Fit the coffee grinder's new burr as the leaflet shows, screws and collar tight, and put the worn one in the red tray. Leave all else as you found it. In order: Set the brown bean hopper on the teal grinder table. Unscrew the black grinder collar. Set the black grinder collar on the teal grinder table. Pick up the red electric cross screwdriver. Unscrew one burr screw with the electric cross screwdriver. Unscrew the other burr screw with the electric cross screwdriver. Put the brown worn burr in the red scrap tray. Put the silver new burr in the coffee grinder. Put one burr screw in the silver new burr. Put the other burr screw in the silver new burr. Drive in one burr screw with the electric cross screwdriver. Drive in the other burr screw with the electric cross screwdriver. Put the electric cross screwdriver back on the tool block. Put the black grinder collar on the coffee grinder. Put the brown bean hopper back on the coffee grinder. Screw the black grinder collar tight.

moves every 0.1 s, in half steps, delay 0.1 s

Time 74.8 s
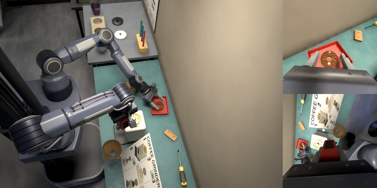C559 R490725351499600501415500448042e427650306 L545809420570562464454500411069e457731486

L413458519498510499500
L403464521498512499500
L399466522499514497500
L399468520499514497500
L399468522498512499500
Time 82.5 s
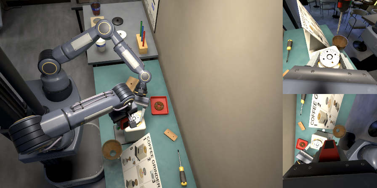C559 R490725351499600501415500448042e427650306 L502765372477557421404500528063e463698466

L497508501
hold
L497498501
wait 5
L498498499500500500515
hold
hold
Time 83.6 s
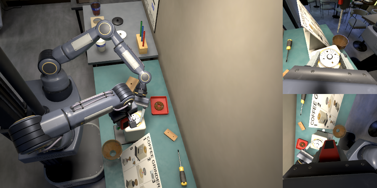C559 R490725351499600501415500448042e427650306 L502766372477557421404500527063e464699466

hold
hold
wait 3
L499492504
L501482509501498498500
L512464524501492498500
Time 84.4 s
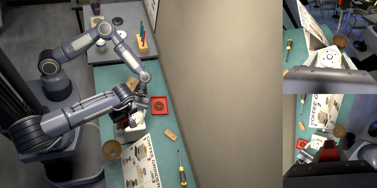C559 R490725350499600501415500448042e427650306 L502765372477557421404500527078e463697466

L523452544502484501460
L539468563502472501460
L552498575503464499460
L555532578503462499500
L552556575502464501460
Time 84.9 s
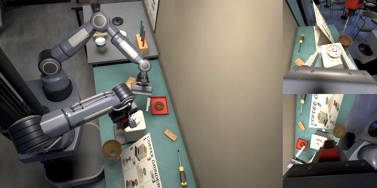C559 R490725351499600501415500448042e427650306 L512760387496559419400500505059e456692475

L547568566500468500469
L545574565503468499500
L542576562503468499500e501550529
L541576560503470499500
L542580562502470501500
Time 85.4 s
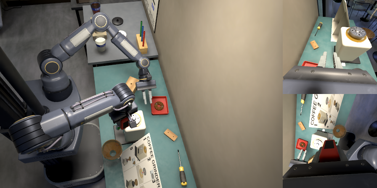C559 R490725351499600501415500448042e427650306 L524777403518560422403500477020e455701482

L540576561502472501500
L539576559503472499500
L537574558503472499500
L528560548502478501500
L521544534500482500500
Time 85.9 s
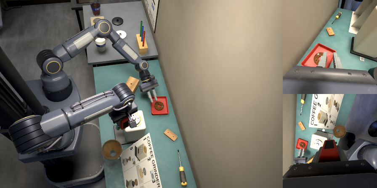C559 R490725351499600501415500448042e427650306 L536801421539561432413500450020e456719487

L512522518
hold
hold
L496498499502500501500
hold
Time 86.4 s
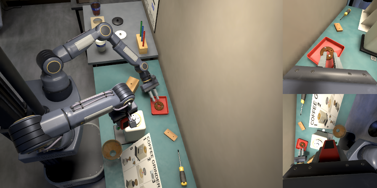C559 R490725351499600501415500448042e427650306 L539805425543561434416500445020e456722487

hold
L503508493
L507518488
L508526486
L507526488
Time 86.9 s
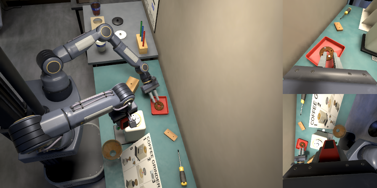C559 R490725351499600501415500448042e427650306 L540808423543562434416500445020e458724485

L504522489
L503514493
hold
hold
L498498499500500500480
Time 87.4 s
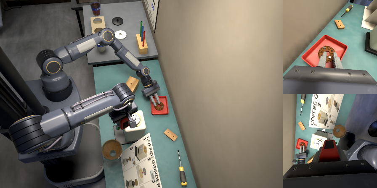C559 R490725351499600501415500448042e427650306 L541813421543562434416500445020e459728484

hold
hold
hold
hold
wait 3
L498482499
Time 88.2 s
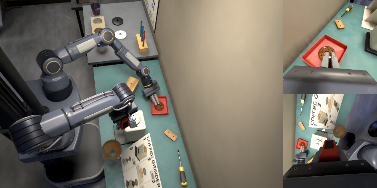C559 R490725351499600501415500448042e427650306 L541813421543562434416500445008e459728483

L496464499
L488444487501504498500
L475428471500508500500
L464416460500510500500e488432502
L459408453500510500500
